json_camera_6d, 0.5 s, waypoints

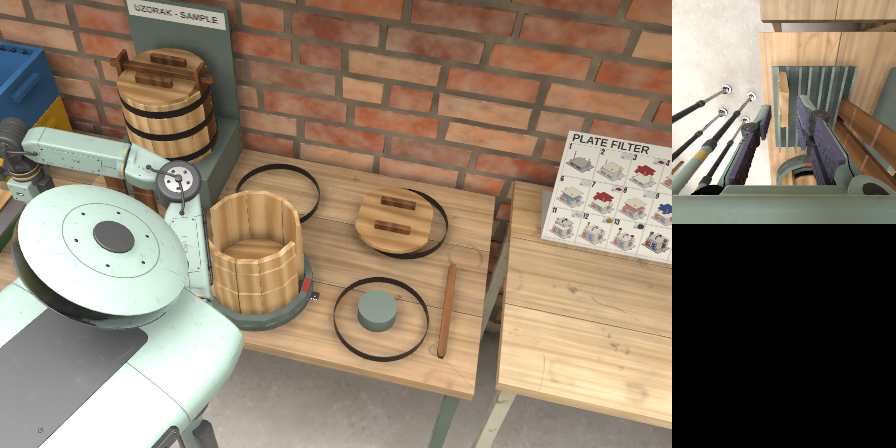R -690 -17 1564, -3 66 75, 24 -73 64, 33. Base. Camera 1423, 3 -66 -75
{"arm": {"position": [-0.690, -0.017, 1.564], "rotation": [-0.970, -0.202, 0.137, 0.242, -0.727, 0.643], "gripper": 0.033}, "base": [0.000, 0.000, 0.000]}

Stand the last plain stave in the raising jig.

{"arm": {"position": [-0.693, 0.046, 1.638], "rotation": [-0.970, -0.204, 0.135, 0.242, -0.722, 0.648], "gripper": 0.033}, "base": [0.000, 0.000, 0.000]}
